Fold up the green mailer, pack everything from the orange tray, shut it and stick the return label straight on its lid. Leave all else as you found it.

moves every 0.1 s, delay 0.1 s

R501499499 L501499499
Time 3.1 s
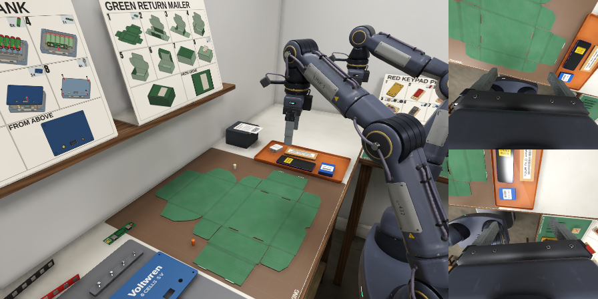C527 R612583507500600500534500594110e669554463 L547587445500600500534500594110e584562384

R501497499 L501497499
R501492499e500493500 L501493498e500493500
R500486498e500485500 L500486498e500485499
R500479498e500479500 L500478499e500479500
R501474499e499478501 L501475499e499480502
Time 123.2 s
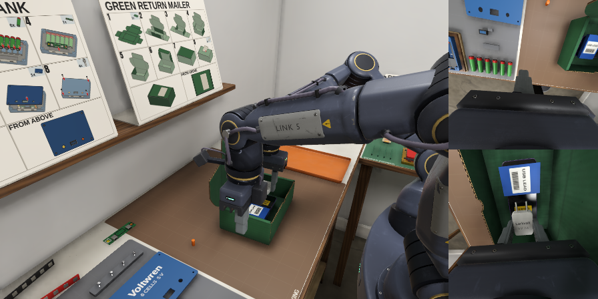C527 R530633442501600500411501545039e598545471 L507606366500600500545500589000e559520314

R501519499
R501511500500500501516
hold
R501501500
hold
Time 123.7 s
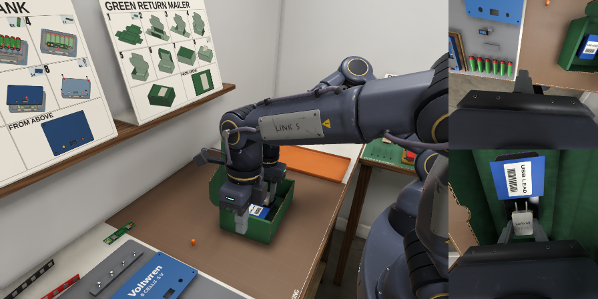C527 R530640441500600500411500545039e595549472 L507606366500600500545500589000e559520314

hold
hold
hold
hold
R504474501e509491501 L499483518
R509451504e522481501 L497467536
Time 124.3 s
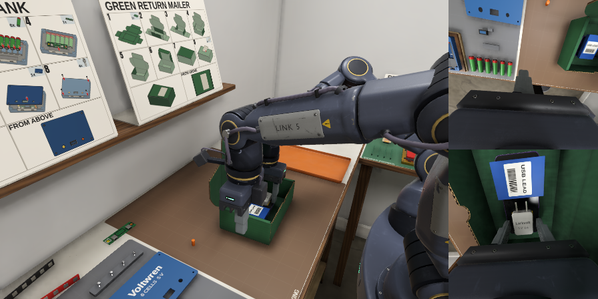C527 R530637441500600500411500545055e596548472 L507604368500600500545500590000e559520315

R519446517496500502500 L496458546
R529459529491500502475 L496459545
R534467538489500503500 L496459545
R534470541489500504500 L496459545
R524474545488500504500 L496461544
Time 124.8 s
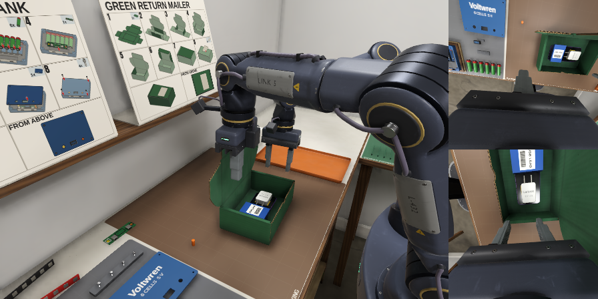C527 R542617454495599488411501545055e616539477 L504585389500600500545500589000e551522323

R511475549487500504500 L496462545
R491479551488500503500 L495469547
R474482548489501503500 L495478547
R459488537491501503500e462534516 L495489547
R454492524494500502500e453533508 L495497545
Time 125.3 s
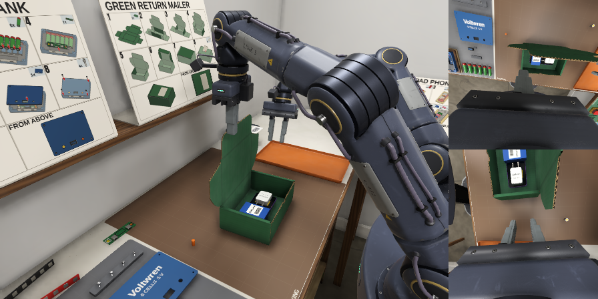C527 R537605480487593466411504545030e622547486 L502569415500600500545500590000e541530350

R468497510e465522502 L495502543
R487499502 L496503539
L499502524
L501500508
L500499499
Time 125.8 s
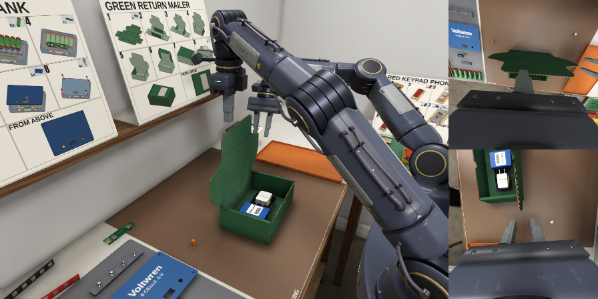C527 R529605484487592464411505545030e614553486 L501570432500600500545500589000e539538368

hold
hold
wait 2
R500499498
R500499497
hold
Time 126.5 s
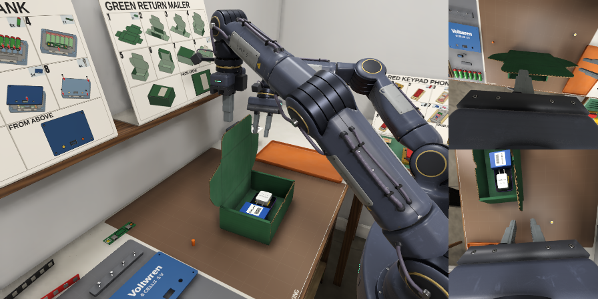C527 R529605483487593464411505545030e613553486 L500570431500600500545500589000e539538369

hold
hold
Re498497497
Re497490491
Re496485487
Re495484485
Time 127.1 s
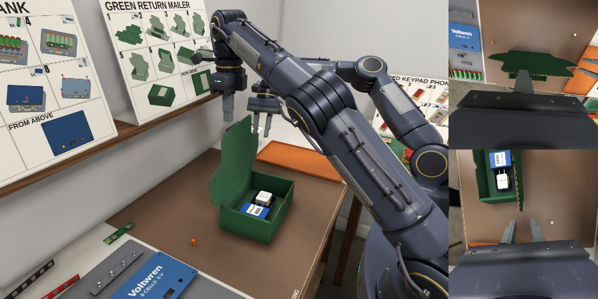C527 R529605483487593464411505545030e613549483 L500570431500600500545500589000e539538369

Re494485485
Re493487485
Re493488485
Re492489484
Re491490484
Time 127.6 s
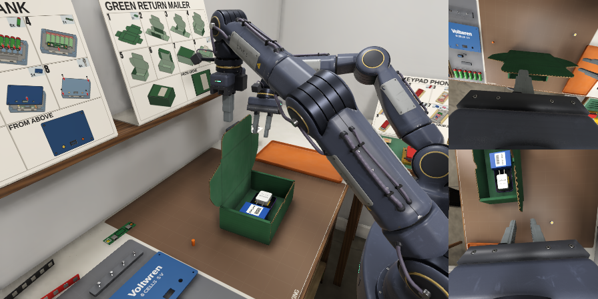C527 R529605483487593464411505545030e610541475 L500570431500600500545500589000e539538369

Re491491485
Re490492485
Re490493484
Re489494484
Re490495485
